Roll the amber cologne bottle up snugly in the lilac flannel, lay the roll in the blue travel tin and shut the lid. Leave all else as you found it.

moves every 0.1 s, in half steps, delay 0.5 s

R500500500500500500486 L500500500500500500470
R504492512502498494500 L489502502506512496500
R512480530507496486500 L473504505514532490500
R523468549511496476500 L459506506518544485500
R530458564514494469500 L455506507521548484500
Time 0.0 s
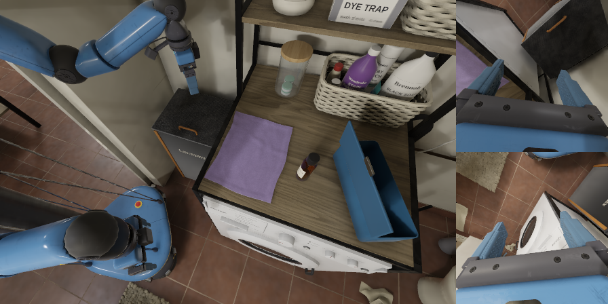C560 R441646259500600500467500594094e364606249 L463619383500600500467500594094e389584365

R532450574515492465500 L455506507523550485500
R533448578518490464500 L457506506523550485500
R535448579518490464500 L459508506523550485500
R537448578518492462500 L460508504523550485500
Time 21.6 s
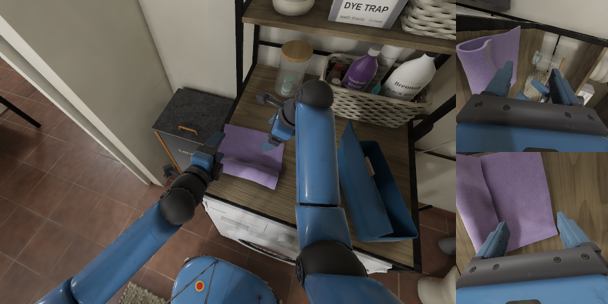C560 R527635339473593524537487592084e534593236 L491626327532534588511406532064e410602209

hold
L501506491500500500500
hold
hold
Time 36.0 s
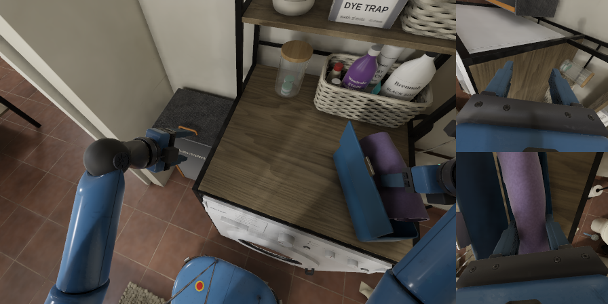C560 R595619294499594534600500503046e548602210 L465622323538574556527433569064e426603205

hold
R503488497
R506508498505500492500
R506532498505500485500
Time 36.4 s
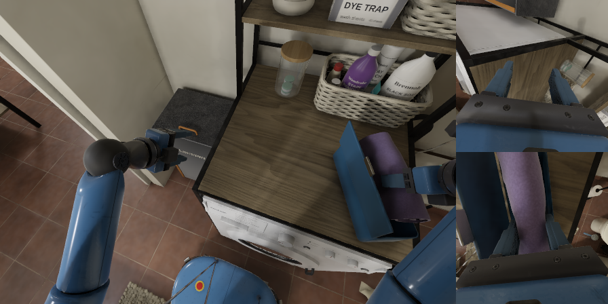C560 R595618293499594534600500503046e547602210 L465623324538574556528433569064e426603205

R506548498505500483500
R506556500505500483500
R506556500503500486500
R504550499
R502540499504500500500
R499532498505500507500
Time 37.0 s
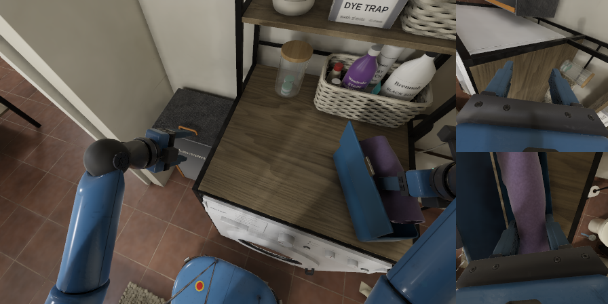C560 R596623293503594535600495503046e545603207 L465623324538574556528433569064e426603205

R496524500505500513500
R496516501505500513511
R501500502505500507500
R503488501
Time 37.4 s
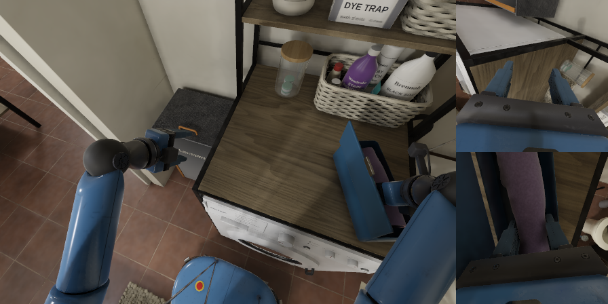C560 R596638293510593534599488504046e540605202 L465623324538574556527433569064e426603205

hold
hold
hold
hold
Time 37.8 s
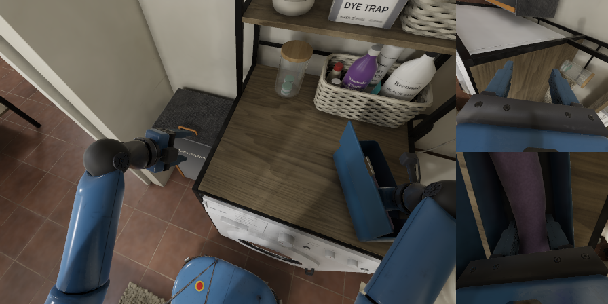C560 R595647293500594534600498504046e541604202 L465623324538574556528433569064e426603205

hold
hold
hold
L494506496
